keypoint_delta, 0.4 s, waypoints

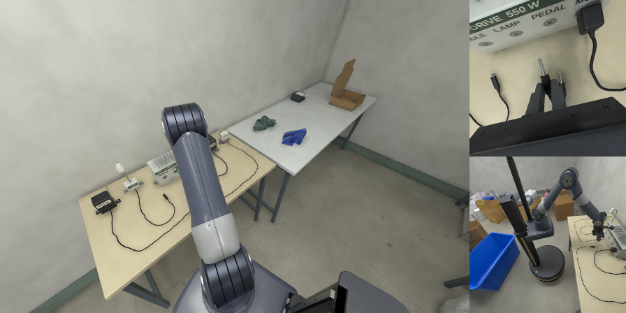R -246 695 593, -18 97 18, 72 1 69, 14. Base. Camera 782, 0 68 73, 100 0 0

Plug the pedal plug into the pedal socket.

R492516551511499512491499492 B500500500
